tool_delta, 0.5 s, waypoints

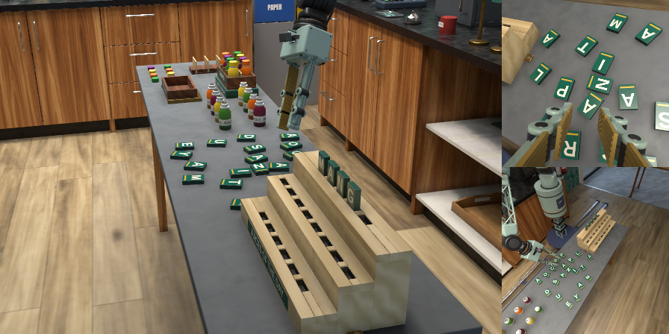R 91 521 1546, -24 86 -45, -47 30 83, 40. Camera 642, -1 39 92, 100 2 0

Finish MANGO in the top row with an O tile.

R413604492471504480500
